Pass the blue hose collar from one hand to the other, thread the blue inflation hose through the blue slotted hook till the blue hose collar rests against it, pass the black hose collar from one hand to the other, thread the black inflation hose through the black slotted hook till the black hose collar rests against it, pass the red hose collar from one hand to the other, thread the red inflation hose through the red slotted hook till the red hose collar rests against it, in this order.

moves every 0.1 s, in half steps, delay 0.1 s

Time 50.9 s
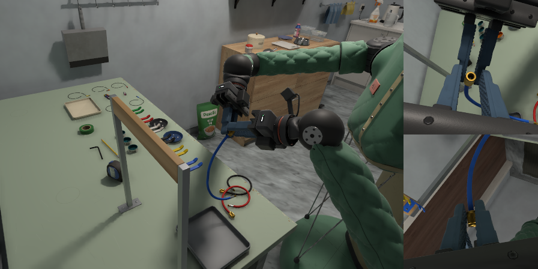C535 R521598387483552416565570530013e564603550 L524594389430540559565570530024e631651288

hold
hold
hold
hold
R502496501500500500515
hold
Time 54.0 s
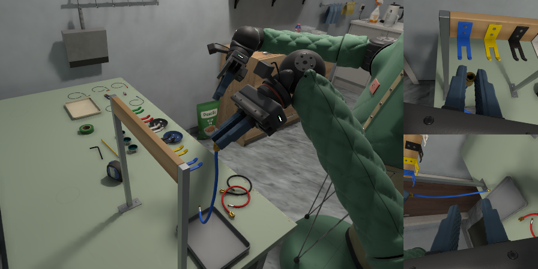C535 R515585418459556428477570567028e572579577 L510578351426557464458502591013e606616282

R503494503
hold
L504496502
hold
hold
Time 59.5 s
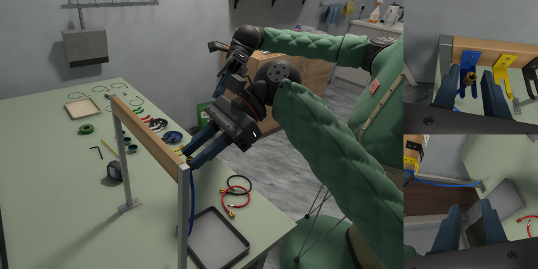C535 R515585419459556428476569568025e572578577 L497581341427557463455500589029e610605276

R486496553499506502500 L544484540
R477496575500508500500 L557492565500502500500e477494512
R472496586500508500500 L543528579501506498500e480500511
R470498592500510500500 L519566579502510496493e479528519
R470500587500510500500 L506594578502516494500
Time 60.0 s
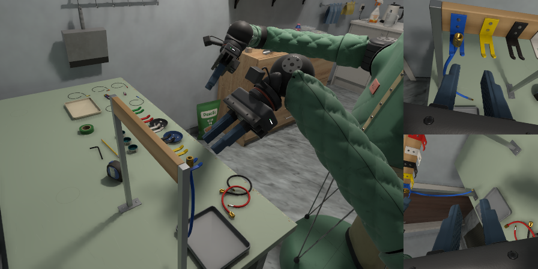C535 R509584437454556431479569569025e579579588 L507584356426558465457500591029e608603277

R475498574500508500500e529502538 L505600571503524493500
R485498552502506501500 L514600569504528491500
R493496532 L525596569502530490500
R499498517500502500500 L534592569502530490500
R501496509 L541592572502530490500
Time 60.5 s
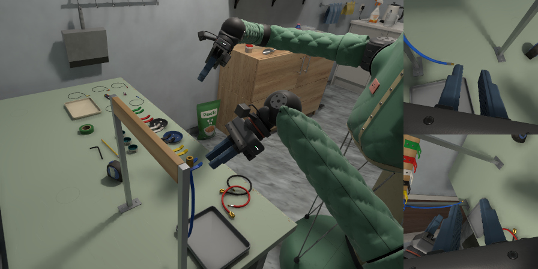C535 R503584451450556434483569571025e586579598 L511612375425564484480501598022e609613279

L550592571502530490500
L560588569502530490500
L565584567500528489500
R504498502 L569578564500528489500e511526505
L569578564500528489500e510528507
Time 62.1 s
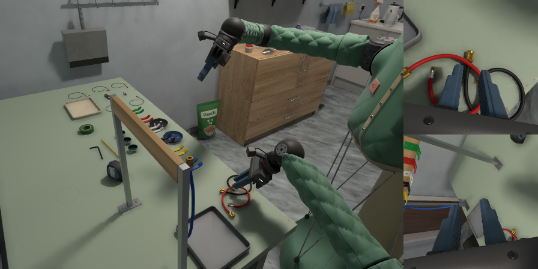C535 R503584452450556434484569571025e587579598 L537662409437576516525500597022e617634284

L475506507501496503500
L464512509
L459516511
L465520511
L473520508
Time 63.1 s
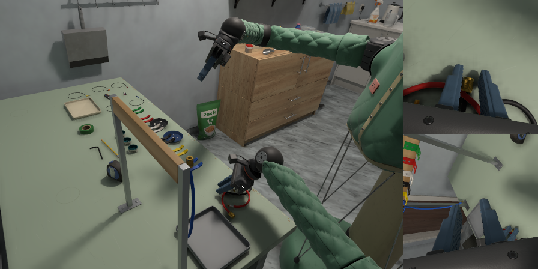C535 R503584452450556434484569571025e587579598 L524672412436575516524500597022e613642291

L514502497
L515498495
L514498497
hold
hold
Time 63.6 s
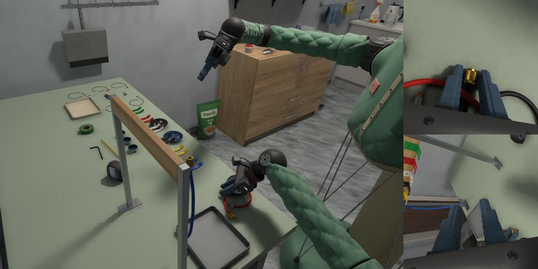C535 R503584452450556434484569571025e587579598 L527673412436575516524500597022e615641289

hold
L504496502
L504496502500500500478
hold
hold
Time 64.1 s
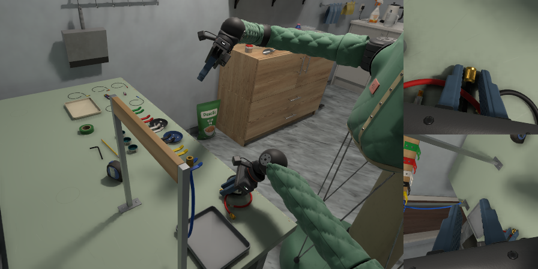C535 R503584452450556434484569571025e587579598 L527673412436575516524500597013e615641289

hold
hold
L494496508
L487494516
L475492528
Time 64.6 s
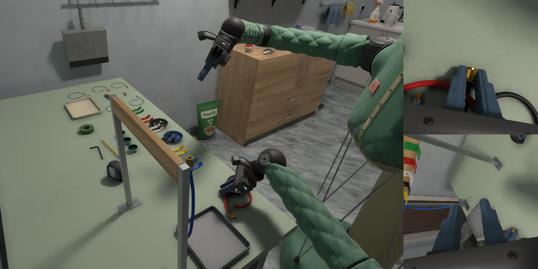C535 R503584452450556434484569571025e587579598 L525673413436575516524500597013e614642290

L464492539
L457492545
L456492547
L457490545e453522554
L461488542e454516552
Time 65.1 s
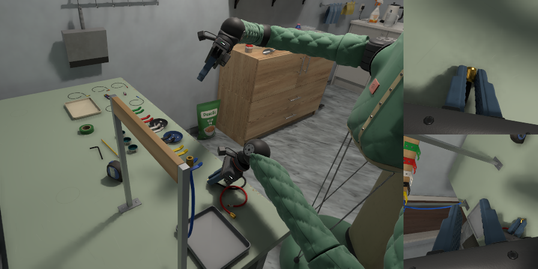C535 R503584452450556434484569571025e587579598 L514672423436575516524500597013e605649301

L471488533e465512542
L482490523
L491492511
hold
hold
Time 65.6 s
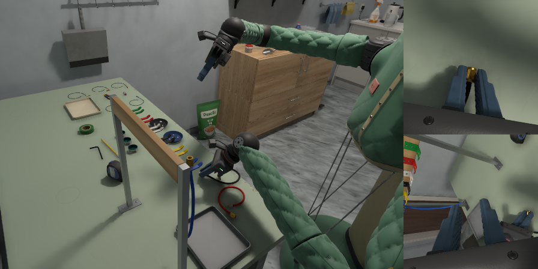C535 R503584452450556434484569571025e587579598 L508670430436575516524500597013e597651310

hold
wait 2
L502498501
hold
hold
R501498498497502497500 L502480501
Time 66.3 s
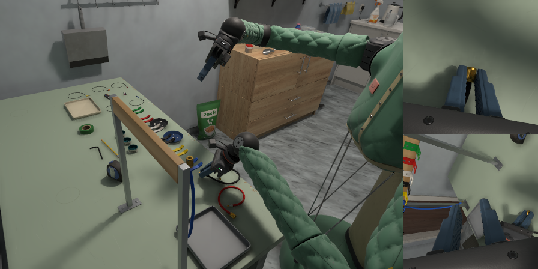C535 R503584452450556434484569571025e587579598 L508670430436575516524500597013e597651310

R500502496493506491500 L502458501497504501500
R497506488487510484500 L501430503493516506500
R494508482483514478500 L500410504490528513500
R493508480481516473500 L498400504486538518500
R493508480479518472500e485522479 L499404502483544519500
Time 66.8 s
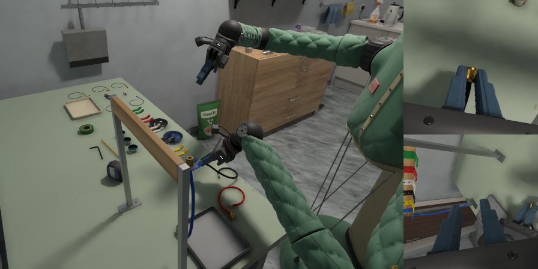C535 R502586448453556432500577564025e584582595 L508654430434572521538508592013e594645307

R494512478480518470500 L500404504484546522500
R493512480482518471500 L499404502484546523500
R493512480482518471500 L496406498484544523500e492434466
R494510478480518470500 L493404497485544524500e495432465
R491510479482518471500 L491404496486546527500e501436466
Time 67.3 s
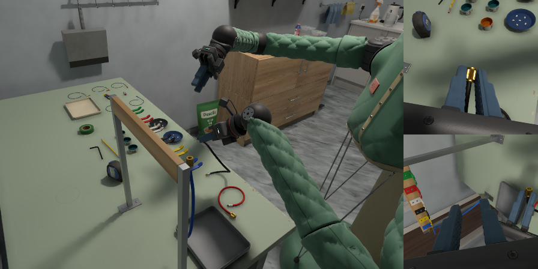C535 R499590442457557430533582546025e581587590 L506629430432562539568533566013e591627297

R493510480482518471500 L489406491486544527500
R494510478483516469500 L485406485488542528500
R493512480485516470500 L482408481488542529500
R494510482486516472500 L481418479490538528500
R495506485488514477500 L481430479493532523500
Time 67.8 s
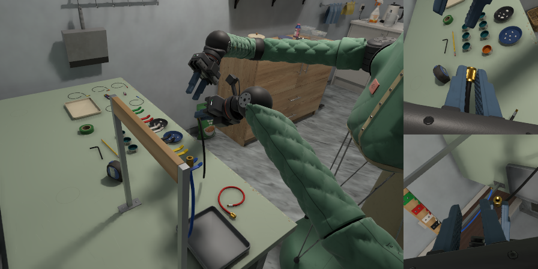C535 R496594436462557427562574526025e577593583 L502604426437551559576558530013e594609287

R497504492492510483500 L485448485495522517500
R500500496495506491500e493506486 L491468490498512510500
R503498499497504497500 L497482497
L502492501499502502500
R504498502
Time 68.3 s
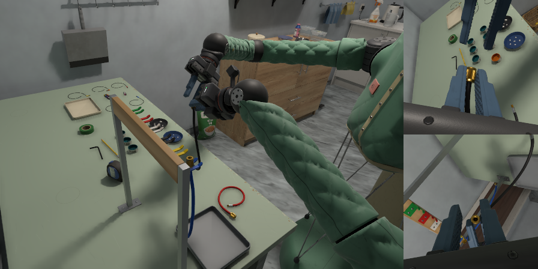C535 R495596434463557427572568517025e576595581 L498595422441546566572567517013e596603284

R502498501500498500500
L502496501
hold
R504496502
hold
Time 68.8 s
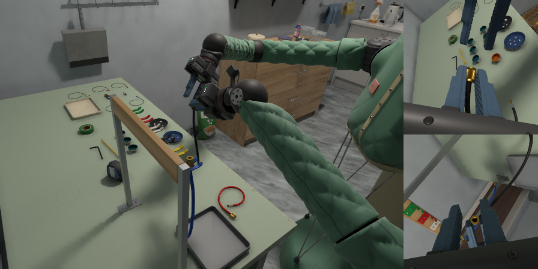C535 R495596433464557426572567517025e576595580 L498595422441546566572567517013e596603284

R504494502 L503496503
L505498504
R504496502
hold
hold
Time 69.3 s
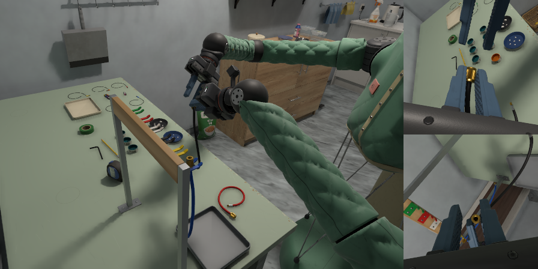C535 R495595433464557426572567517025e576595580 L499595422441546566572567517013e596603284

hold
L501496503
hold
hold
L504496502
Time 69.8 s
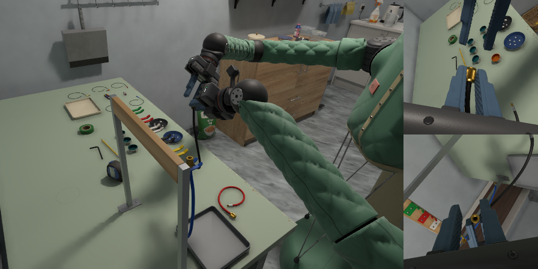C535 R495595433464557426572567517025e576595580 L498595422441546566572567517013e596603284

hold
hold
hold
R505498493
R505500483
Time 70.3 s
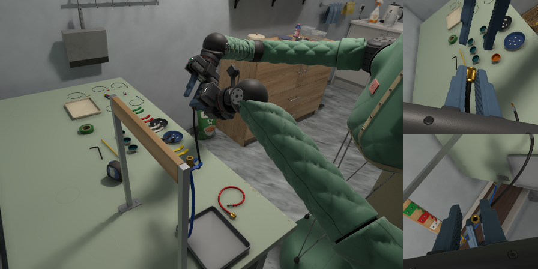C535 R495595433464557426572567517025e576595580 L499595422441546566572567517013e596603284

R505500472500502500500
R504502469
R505502472
R505500478
R504498486
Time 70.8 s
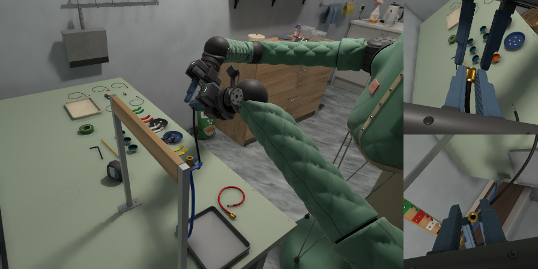C535 R496597425463557427572567517025e573595575 L499595422441546566572567517013e596603284

R503498493
hold
R504498500
R504496502500500500475
R504496502
hold
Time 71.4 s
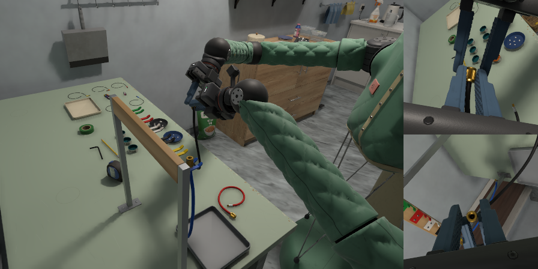C535 R496597424463557427572567517025e572595573 L499595422441546566572567517013e596603284

hold
hold
hold
hold
hold
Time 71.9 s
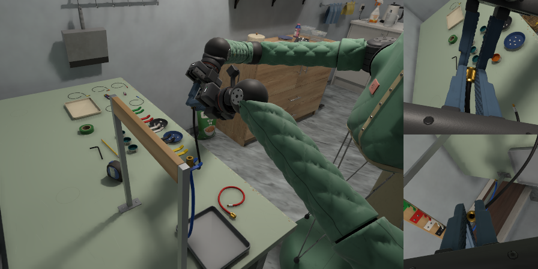C535 R496597424463557427572567517013e572595573 L499595422441546566572567517013e596603284

L503496503500500500515
hold
hold
hold
L507494499
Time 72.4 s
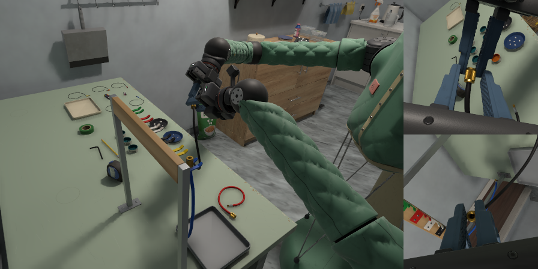C535 R496597424463557427572567517013e572595573 L499595423441546566572567517028e596603284

L513488495
R503494497501498503500 L523480488
R505492489505496509500 L536470481e521478481
R505488478512490518500 L545466471501498498500
R507482464521484528500e478464465 L547466466502496494500
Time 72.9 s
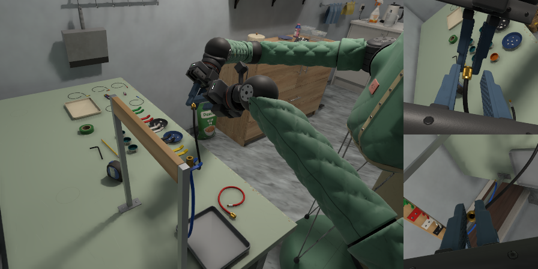C535 R497596422463558428568570521013e571594572 L504590419441546566572567517028e600599280

R506478455527480533500e472448453 L547474461504492491500
R508476451530478537500 L546480459507488483500
R508476449530476537500 L544488458510484481500
R506476450530476537500 L543494460510484481500
R505478452533476536500 L539504458510484481500
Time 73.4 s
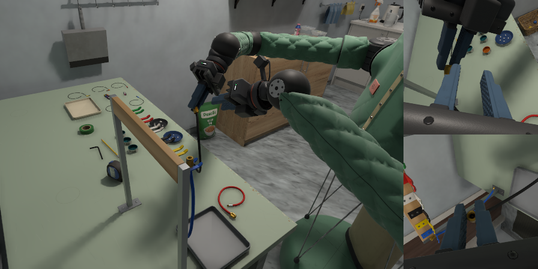C535 R498591408457563435536578551013e565581562 L516586407440550563578556530028e614591271

R506476450534474534500 L539508458510484481500
R507476448534474532500e482438436 L538516457510484482500
R505476448532474531500e483438428 L538522457510484482500
R503476447535474530500e486444429 L537526459510482481500
R502480449536472528500e489446424 L535532463510482481500
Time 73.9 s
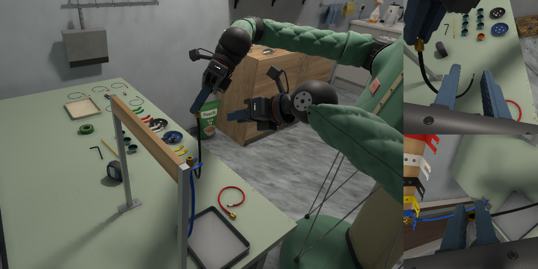C535 R498586394452568445497562579013e561563547 L526591395440554558580538547028e632580263

R500476448537470526500 L532534466510482482500
R500478448535470526500 L531538468510482482500
R500476448535470526500 L531538468510482482500
R495478450536470524500 L532540470510482482500
R492480453535470521500 L532538475511484483500
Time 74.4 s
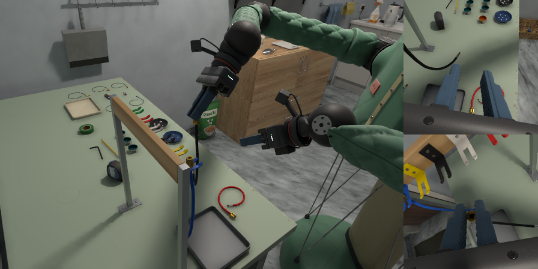C535 R497581379448573455461527588013e559547528 L534602385440559553575518564028e647570259

R489484459530474517500 L528536479508486486500
R487488469524480515500 L522530483505488489500
R488492482516486509500 L515518491502494494500
R493496495507492505500 L510508498501498498500
R499496502
